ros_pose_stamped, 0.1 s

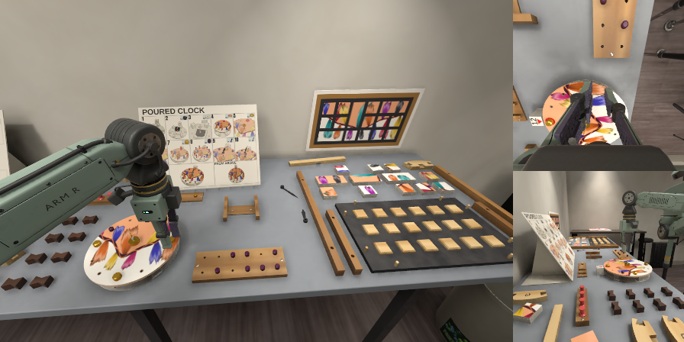R 575 199 961, 0 1 -100, -100 -5 0, 20. Base. Camera 245 -2 1363, 83 -2 -55, -2 -100 0
pose: {position: {x: 0.5751, y: 0.1987, z: 0.9611}, orientation: {x: -0.725, y: 0.689, z: 0.004, w: 0.005}}
gripper: {position: 0.0200}
base: {forward: 0.0000, left: 0.0000, turn_left: 0.000}

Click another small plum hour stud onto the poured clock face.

pose: {position: {x: 0.5572, y: 0.1487, z: 0.9520}, orientation: {x: -0.725, y: 0.689, z: 0.002, w: 0.000}}
